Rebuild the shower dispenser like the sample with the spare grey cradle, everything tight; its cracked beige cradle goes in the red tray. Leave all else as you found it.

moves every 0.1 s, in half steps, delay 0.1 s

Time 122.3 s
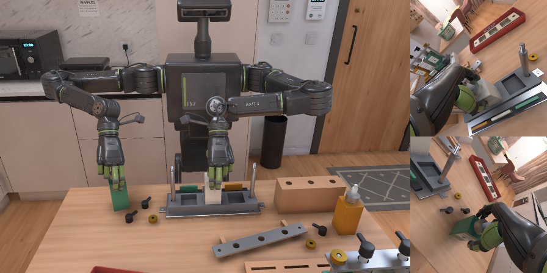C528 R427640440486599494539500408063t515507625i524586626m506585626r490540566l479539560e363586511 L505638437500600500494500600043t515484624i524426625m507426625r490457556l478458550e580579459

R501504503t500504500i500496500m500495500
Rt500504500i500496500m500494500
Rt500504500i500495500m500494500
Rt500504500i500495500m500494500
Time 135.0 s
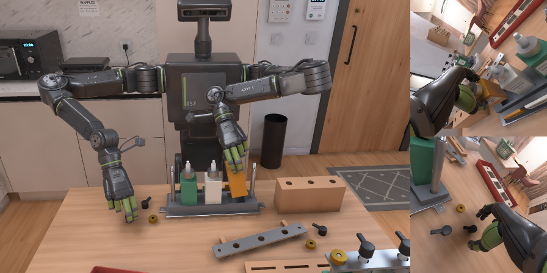C528 R438655423500600500548500412064t515507625i524586625m506586626r490540566l479539560e371583491 L521627441533593485494518598044t515484624i524426625m506425625r490457556l478458551e575563461

hold
hold
hold
R504498501 L504498501
R506496502 L506498502
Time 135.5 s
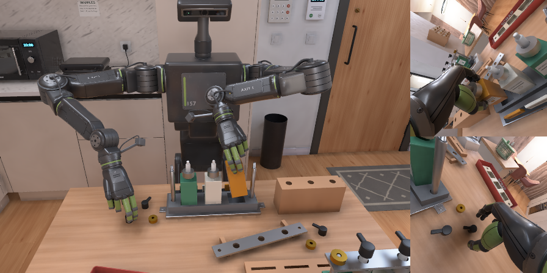C528 R439655423500600500548500412064t515507625i524586625m506586626r490540566l479539560e371583491 L521627441533593485494517598044t515484624i524426625m506425625r490457556l478458551e575563461

R506496502
hold
hold
R502502501500512500500t500503500i500496500m500496500 L500512500504502501500e499494502
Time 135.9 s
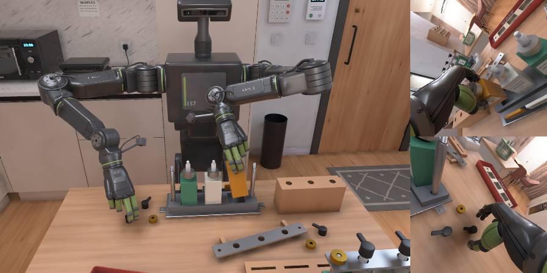C528 R439655423500600500548500412064t515507625i524586625m506586626r490540566l479539560e371583491 L522627441533593485494517598044t515484624i524426625m506425625r490457556l478458551e576563461

R503506499500524500500t500511500i500488500m500488500 L500524500506504502500e497488503
R503506499500526500500t500511500i500488500m500488500 L500520500e496492500
R503506499498524499500t500511500i500488500m500487500 L499510502e494500498
R504512501500516500500t500510500i500488500m500487500 L490504509e488506493
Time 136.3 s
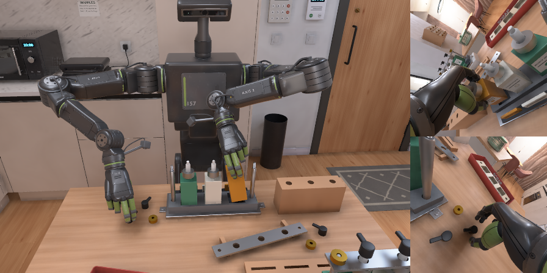C528 R439657422501600500532500405040t515518625i524573625m506573626r490540566l479539560e372585489 L521632441532594487496515599044t515484624i524426625m506425625r490457556l478458551e575562461

R503518503t500510500i500488500m500487500 L484500513501500503500e485504494
R501518503t500511500i500495500m500493499 L497500503508500512500e521504506
R501514503t500504500i500497500m500498499 L517502489518500520500
R504508501t500505498i500496499m500496498l500500499 L528506483523500524500
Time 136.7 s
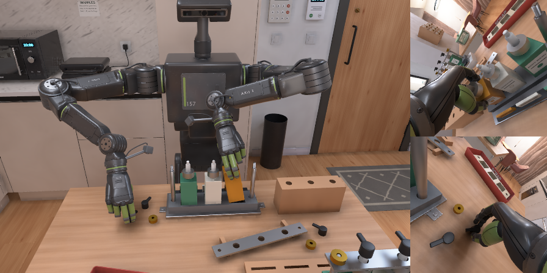C528 R439660422501600500529500404019t515528625i524563625m506562626r490540566l479539560e373586488 L519633441527596491495510599044t515484624i524425625m506426625r490457556l478458551e575563461

R503506503499500502500t501511496i499492498m499491497r500500497l500500498 L528508483521500523500e579534528
Rt502519494i498490497m499488496l500500497 L519506490511500515500
Rt502519494r500500497 L508506497
Rt502520493i499491497r500500497l501501497
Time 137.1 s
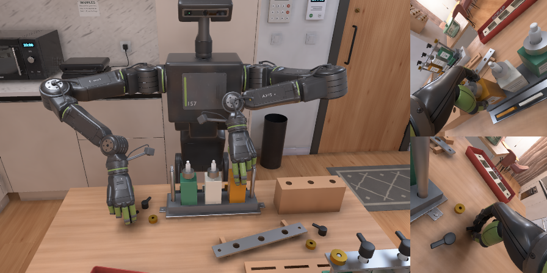C528 R440661422500600500529500404015t516530624i523560625m506559625r490540563l479539557e373587488 L524635438514599503495498600044t515484624i524426625m506426625r490457556l478458551e590569466

R499500502r500500497 L499498502500500500500
Rt500519494m500490496r500500497l501501498
Rr500500497l500500498
hold
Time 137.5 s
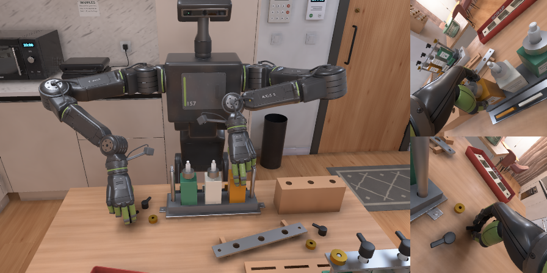C528 R439661422500600500529500404015t516530624i524560625m506559625r490540560l479540554e373587488 L524635438514599503495498600044t515484624i524426625m506426625r490457556l478458551e590569466

Rr500501497l500500498
hold
hold
Rr499501499l500501499
hold
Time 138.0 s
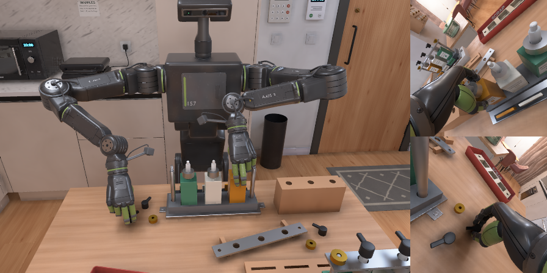C528 R439661422500600500529500404015t516530624i524560625m506559625r490542556l478541551e373587488 L524636438514599503495498600044t515484624i524426625m506426625r490457556l478458551e590569466

hold
L504504501
L504512501
L504512501
L502508501
hold
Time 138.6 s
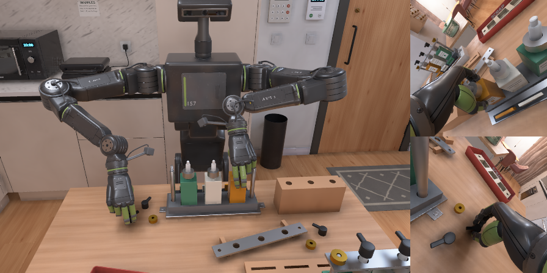C528 R439661422500600500529500404015t516530624i524560625m506559625r490542556l478541551e373587488 L524637438514599503495498600044t515484624i524426625m506426625r490457556l478458551e591570466

L504506501502500501500t502477495i499510498m500509498
hold
hold
Lt501488498i500505499m500505499
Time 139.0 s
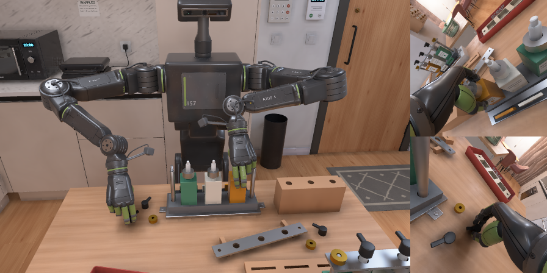C528 R439661423500600500529500404015t516530624i524560625m506559625r490542556l478541551e373587487 L524638438514599503495498600044t515485624i523426625m506426625r490457556l478458551e591571466

Lt500500501i500500501m500501500
L504504501t500502500i500498500m500498500
L503500503t500503500i500496500m500495500
L503486503t500507500i500489500m500488500r500501502l500501501
Rt499520493r500501499 L501470503t500507500r500500504l501502505
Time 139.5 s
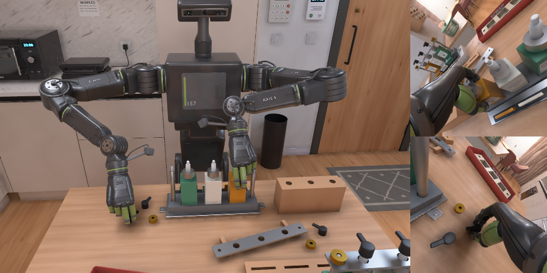C528 R439661422500600500529500404015t516530624i524560625m506559625r490542556l478541551e373587487 L524637438514599503495497600054t515490624i524421625m506420625r490457556l478458551e591570466

L501444503t500504500m500494500r500501504l500501504
L503420499t500500499r500503504l501502504
L513410488499494502500t500499500r500502504l501501504e512454524
L524418471499490504500t500499500r500501505l501501504e518462526
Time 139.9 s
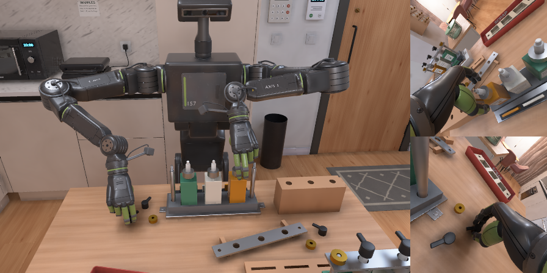C528 R439661422500600500529500404015t515530624i524560625m506559625r490543556l478541551e373587487 L525624438513599503494498600064t515493624i524414625m506414625r490459561l478461555e592565468

L532458444498488506500e520494516
L534504423498486506500l500500502e515520501
L533546420498486506500r500500501e505536491
L526570426495486507500e499546485
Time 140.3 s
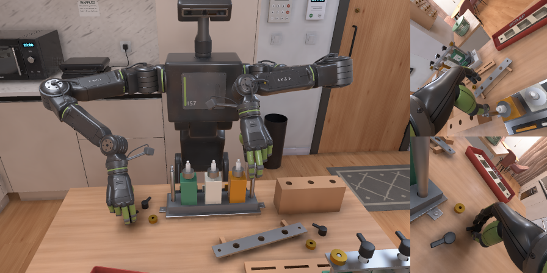C528 R439661422500600500529500404015t515530624i524559625m506560625r490543556l478541551e373587487 L531619424509600503484498599063t515493624i524414625m506414625r490460565l479461559e596563472

L521584435495486507500e496548483
L517588440495486507500
L515592444495486507500
L516590448495488507500
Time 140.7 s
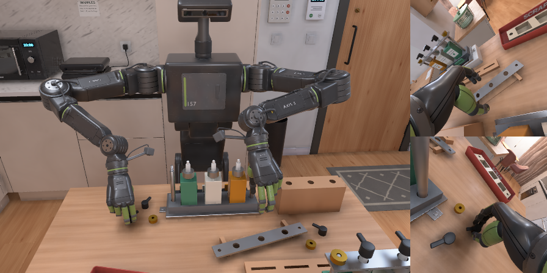C528 R439661422500600500529500404015t515530624i524559625m506560625r490543556l478541551e373587488 L536640408503600502473499596063t515493624i524414625m506414625r490460566l479461560e594576467

L514580458496490505500
L510564469496490505500e485538488
L505536482e488520491
Re503496493 L501510496e495504496
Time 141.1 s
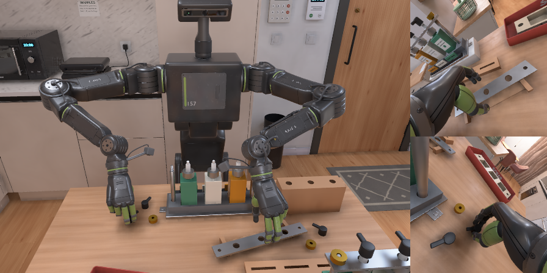C528 R439661422500600500529500404015t515530624i524559625m506560625r490543556l478541551e373586487 L539654400500600500466500594063t515493624i524414625m506414625r490460566l479461560e592584465

hold
hold
Rt501519494i498491497 L501496503500500500500
hold
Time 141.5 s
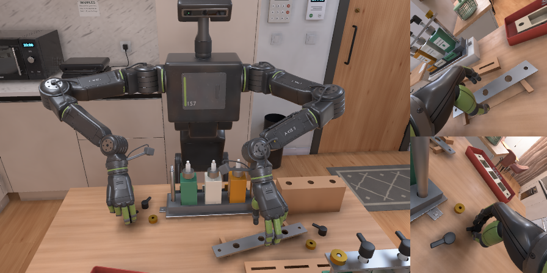C528 R439661422500600500529500404015t514530624i524559625m506560625r490543556l478541551e373586487 L538654400500600500466500594063t515493624i524414625m506414625r490460566l479461560e592584465

L502500501t500495500i500505500m500505500
L500508500
L500518500t500495500m500505500
L502522501t500496500i500504500m500504500
L502518501i500502500m500501500
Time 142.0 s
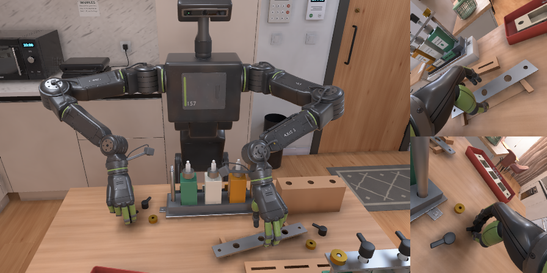C528 R439661422500600500529500404015t514530624i524559625m506560625r490543556l478541551e373586487 L538657400500600500466500594053t515488624i524419626m506419625r490460566l479461560e591586464

L501512503t501490499i500505499m500504499r500500498l500500498
L501508503t500497500i500502500m500502500r500501500l501500500
Lt501490498i500506499m500506499r500500498l500500498
Lt500504501i500498501m500499501r500500501l500500501
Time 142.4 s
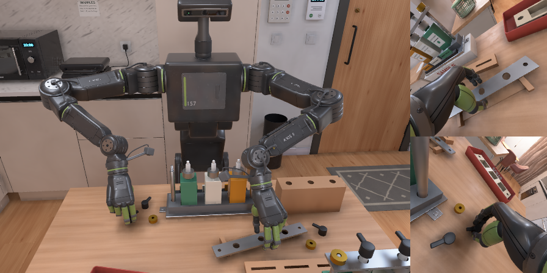C528 R439661422500600500529500404015t514530624i524559625m506560625r490543556l478541551e373586487 L539660400500600500466500594043t515481624i524423625m506423625r490460565l479461559e591587464

Li500498500l500500501
Lt499506501
hold
hold
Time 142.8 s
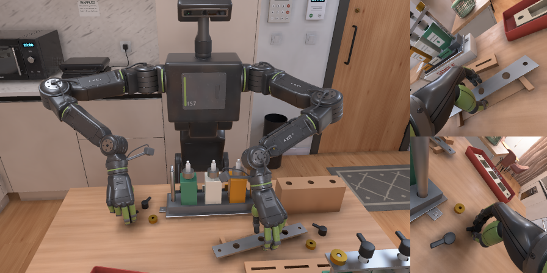C528 R439661422500600500529500404015t514530624i524559625m506560625r490543556l478541551e373586487 L539660400500600500466500594047t515485625i524422625m506422625r490460566l479461560e591587464

Lt500494500i500505500m500505500
hold
Rt502519494 Lt500494500m500505500
Lt500495500i500504500m500505500
Lt500495500i500504500m500505500
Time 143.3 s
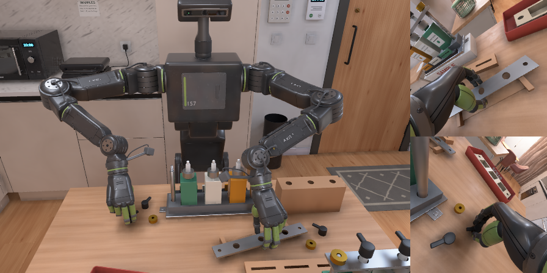C528 R439661422500600500529500404015t515530624i524559625m506560625r490543556l478541551e373586487 L539659400500600500466500594037t515479625i524427625m506427626r490460566l479461560e591587464

Lt500500499i500504500m500500499
Lt500492498i500502499m500504498l500500499
Lt501483496i499505499m500507497r500500497l501500497
Lt502477494i499509498m500511497
Lr500500497l501499497
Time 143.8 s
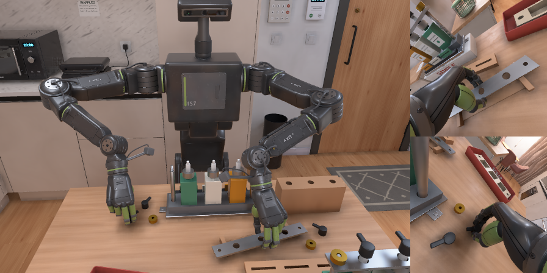C528 R439661422500600500529500404015t515530624i524559625m506560625r490543556l478541551e373586487 L539660400500600500466500594033t515477624i524428625m506428625r490460564l479461558e591587464

Li499510498r500500497l501499497
hold
Lr500500497l500500498
Lr500499497l500500498
L499494502
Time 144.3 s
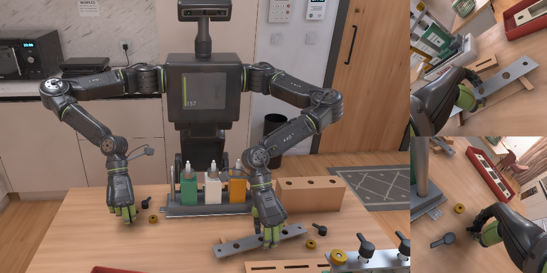C528 R439661422500600500529500404015t515530624i524559625m506560625r490543556l478541551e373586487 L539660400500600500466500594033t515476624i524429625m506429625r490460560l479460554e591587464

L499488502r500499498l500499498
L501480503
L501472503
L501468503r500499499l500499499
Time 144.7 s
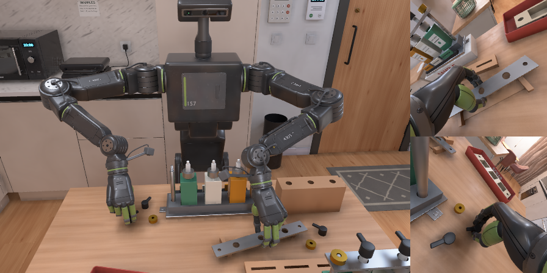C528 R439661422500600500529500404015t515530624i524559625m506559625r490543556l478541551e373586487 L538658400500600500466500594033t515476624i524429625m506429625r490459558l479459552e591586464

L502470501
L502482501
Lr499499499
hold
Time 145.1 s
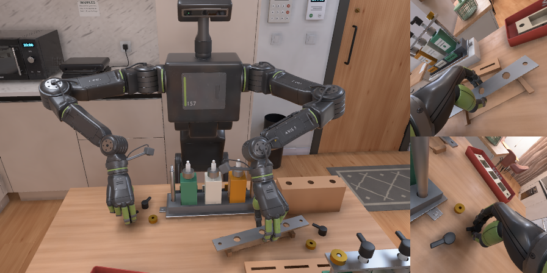C528 R439661422500600500529500404015t515530624i524559625m506560625r490543556l478541551e373586487 L539653400500600500466500594033t515476624i524429625m506429625r490458557l478459551e592584465

L499496502
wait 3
L499496502
hold
hold
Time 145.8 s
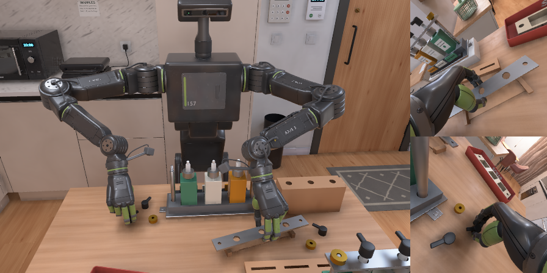C528 R439661422500600500529500404015t515530624i524559625m506559625r490543556l478541551e373586487 L538652400500600500466500594033t515476624i524429625m506429625r490458556l478458551e592584465

hold
L483474517500506500500e496482499
L464448533500510500500e493470497
L449430543499512502500e494462500
L446428546499512502500
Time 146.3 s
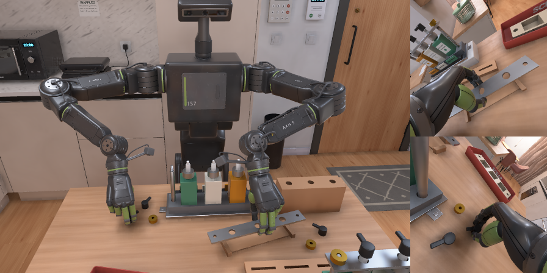C528 R440661422500600500529500404015t515530624i524559625m506559625r490543556l478541551e373586487 L534647403500600500470500595033t515476624i524428625m506429625r490458556l478458551e591580465

L445426549500512500500
L443424549500514500500
L445430549502514501500
L445432554502512501500e476460495
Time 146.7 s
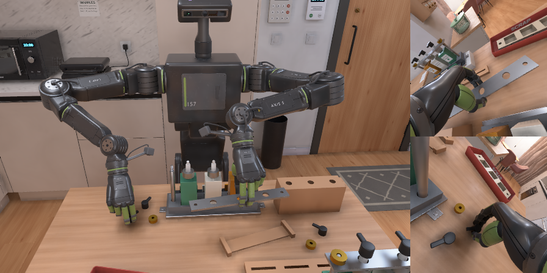C528 R439661422500600500529500404015t515530624i524559625m506559625r490543556l478541551e373586487 L520630414499600499481501598033t515476624i524428625m506429625r490458556l478458551e587570464

L445436560500514500500e474456496
L448442563499514502500e473460498
L460464564499510502500
L476484557500508500500
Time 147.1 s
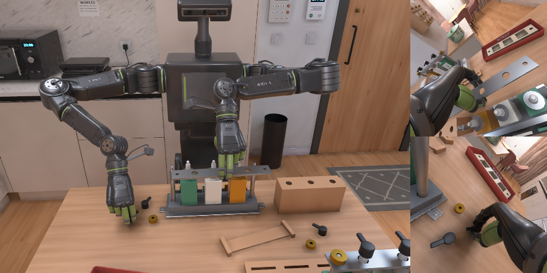C528 R439661422500600500529500404015t515530624i524559625m506559625r490543556l478541551e373586487 L508617427498600499490501600033t515476624i524428625m506428625r490458556l478458551e582562463

L489494534
hold
hold
hold
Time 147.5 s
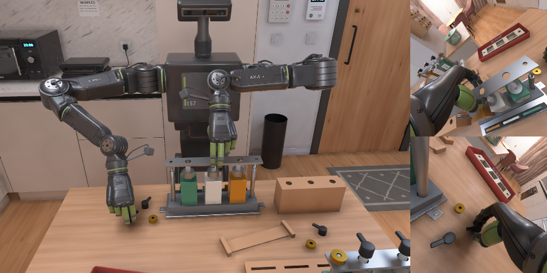C528 R439661422500600500529500404015t515530624i524559625m506559625r490543556l478541551e373586487 L505616433499600499493501600033t515476624i524428625m506428625r490458556l478458551e581561463

hold
hold
hold
L504498501
hold
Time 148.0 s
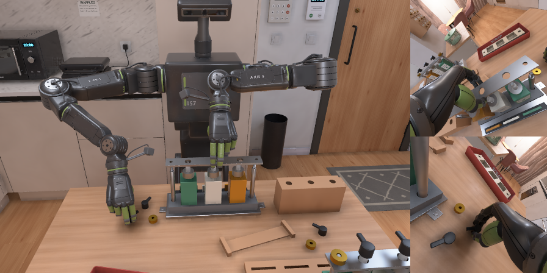C528 R439661422500600500529500404015t515530624i524559625m506559625r490543556l478541551e373586487 L505616433499600499493501600033t515476624i524428625m506428625r490458556l478458551e581562463

L503498503
hold
Rt502519494i498490496
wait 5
L502498505
L501498509
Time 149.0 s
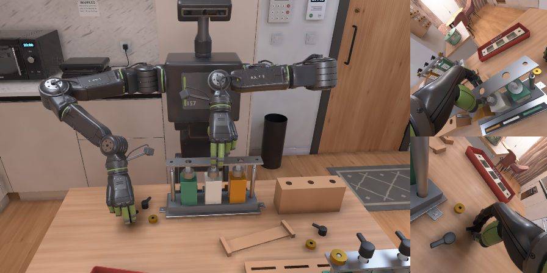C528 R439661422500600500529500404015t515530624i524559625m506559625r490543556l478541551e373586487 L506616433499600499493501600033t515476624i524428625m506428625r490458556l478458551e581562463

L499498513
L499498515
L501498513
L501498513499500502500
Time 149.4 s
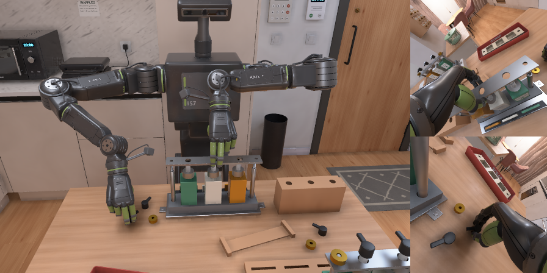C528 R439661422500600500529500404015t515530624i524559625m506559625r490543556l478541551e373586487 L505616435499600499493501600033t515476624i524428625m506428625r490458556l478458551e581561463

L501500513
L502502511
L502506507
L501508503
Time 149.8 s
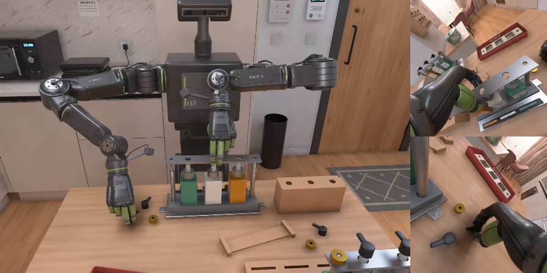C528 R439661422500600500529500404015t515530624i524559625m506559625r490543556l478541551e373586487 L505617437498600499493501600033t515476624i524428625m506429625r490458556l478458551e581562463

L501510503
L501510503
L501508503
L504508501
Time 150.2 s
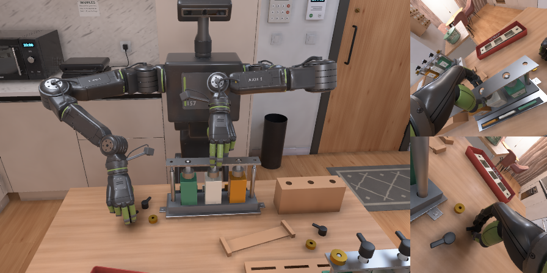C528 R439661422500600500529500404015t515530624i524559625m506559625r490543556l478541551e373586487 L505620437498600499493501600033t515476624i524428625m506428625r490458556l478458551e580563463

L504508501
L501508503
L501508503
L501508503
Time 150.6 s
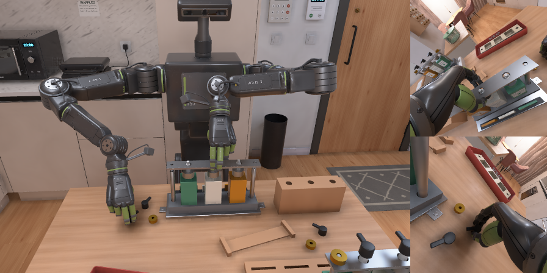C528 R439661422500600500529500404015t515530624i524559625m506559625r490543556l478541551e373586487 L505622437498600499493501600033t515476624i524428625m506428625r490458556l478458551e580565462

L501508503e500500500
L501510503
L503508503
L503508503
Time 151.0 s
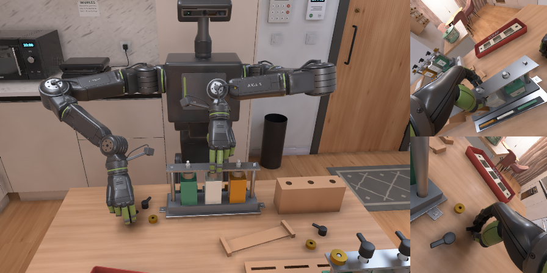C528 R439661422500600500529500404015t515530624i524559625m506559625r490543556l478541551e373586487 L505625437498600499493501600033t515476624i524428625m506428625r490458556l478458551e580565462

L502506501
R501498503 L501496503
hold
hold
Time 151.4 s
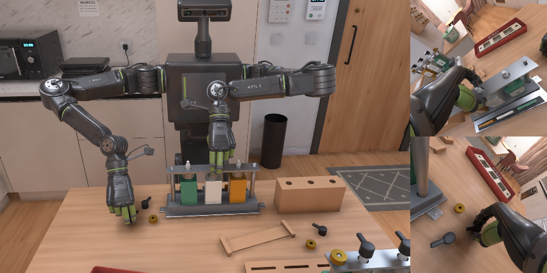C528 R439661422500600500529500404015t515530624i524559625m506559625r490543556l478541551e373586487 L505625437498600499493501600033t515476624i524429625m506429625r490458556l478458551e580566462

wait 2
L504498501
Lt501483496i499509498m499509497
R502494501 Lt500493499i500504499m500504499
R502488501t500514496i498493497m500493497r500501500 L501496503t500501500i500499500m500499500
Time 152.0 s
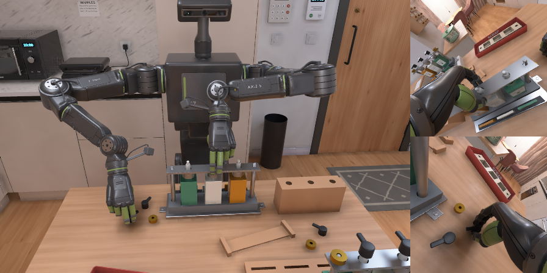C528 R439661422500600500529500404015t515530624i524559625m506559625r490543556l478541551e373586487 L505625437498600499493501600033t515476624i524429625m506429625r490458556l478458551e580566462

R504474501t500513497i498493498m500494498 Lt500502500i500497500m500497500
R504460501 L501494503t500504500i500495500m500495500
R514440503500492500500i499493498 L501484503t500509500i500491500m500492500r500501502l500500502
R528424504500482500500 L504474501t500508500i500494500m500494500r500502506l500501503
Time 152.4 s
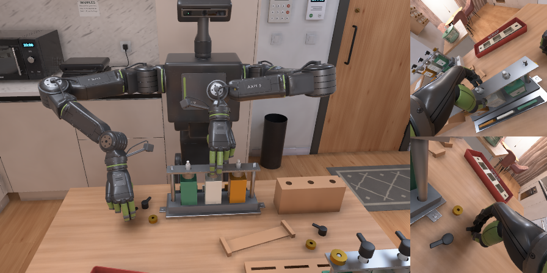C528 R440655422500600500530500405016t515529624i523559625m506560625r490543556l478541551e372583488 L505625437498600499493501600041t515480624i524424625m506424625r490458556l478458551e580565462

R541416505500476500500 L525462490500502500500t500505500i500497500m500497500l501503504
R550412504500474500500 L551452473500504500500l501502505
R555414506500474500500e519460479 L573458462500504500500r500500502l500500503
R559418508500472500500 L584472455500504500500r500500502l500500503
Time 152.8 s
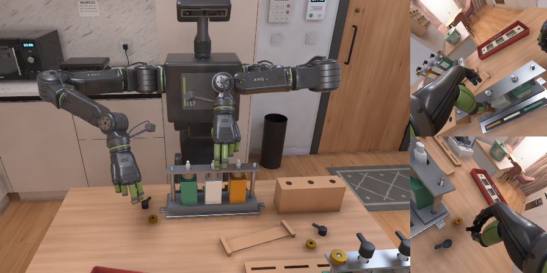C528 R449637423500600500547500412015t515529624i524559625m506560625r490543556l478541551e375576486 L512616433498600499495501600052t515487624i524420625m506420625r490460562l479461556e590563468

R565424510500472500500 L584494453500506500500r500500502
R570428512500474500500 L583516452500506500500r500500502e560522540
R576436514500474500500 L580536454501506498500r500500502l501500501e553532535
R580444516500474500500 L577544457e546540531
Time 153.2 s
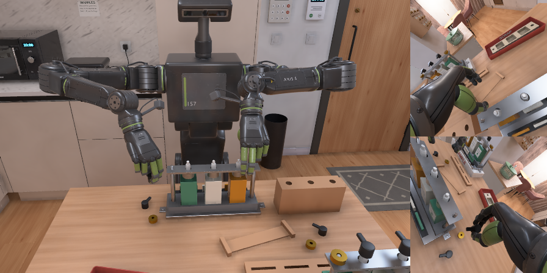C528 R463621425500600500564500423015t515529624i524559625m506560625r490543556l478541551e382568479 L530617422498600500499500600052t515487624i524420625m506420625r490460565l478461558e604568476

R585454518501474498500 L575554460498504499500e538538530
R591460520501474498500t500512496 L571558461498506499500l500500501
R594474523500474500500 L568560462500506500500
R595484521500474500500e567484453 L567560464500504500500
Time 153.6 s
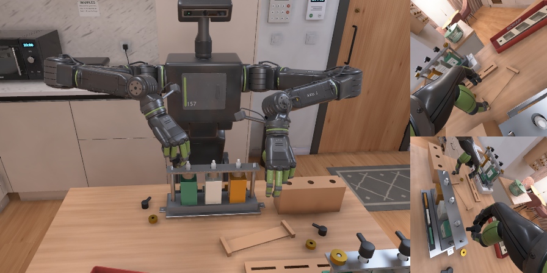C528 R482611429500600500578500437015t515529624i524559625m506560625r490543556l478541551e394562469 L547629413499600500503500600052t515487624i524420625m506420625r490460566l479461560e611577482

R583496519501478498500t500513496e562488462 L566564463500504500500
R564502516501482498500 L564564462498506499500
R536504512500488500500m500493497 L563564464
Rt501513497 L560562465498504499500
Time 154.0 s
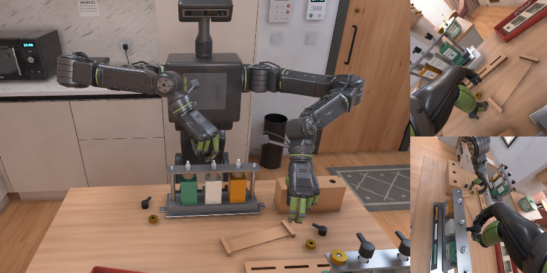C528 R499611432499600501587501450015t515529624i524559625m506560625r490543556l478541551e405560462 L562644404499600500507500600052t515487624i524420625m506420625r490460566l479461560e614583485

R497498501499500497500 L553554469500504500500
L542542473500504500500
L525524486
hold
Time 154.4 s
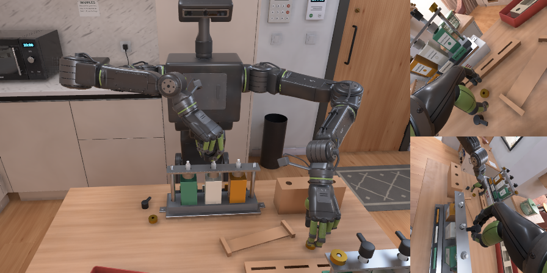C528 R500611432500600500587500451016t515529624i524559625m507560625r490543556l478541551e404561463 L572654398499600500510500600052t515487624i524420625m506420625r490460566l479461560e614587485

hold
hold
hold
R497500503
